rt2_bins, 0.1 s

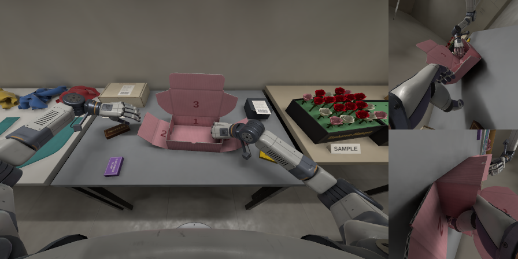R 567 -123 21, 72 -5 -69, -4 99 -11, 0, tips 16 39 124, 21 51 125, 4 49 124, -12 46 121, -28 49 109. L 581 306 91, 25 -45 -85, 8 89 -45, 61, tips 15 -9 124, 22 -85 125, 4 -84 125, -13 -85 122, -27 -87 109. Base. Head 0 50. Camera 125 1 563, 65 0 -76, 0 -100 0

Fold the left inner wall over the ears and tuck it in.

0 128 128 128 128 128 128 254 128 128 128 128 128 128 128 128 128 128 128 128 128 128 128 128 121 125 126 128 128 94 128 128 128 128 128 128 128 128 128 128 128 128 128 128 128 128 128 128 128 128
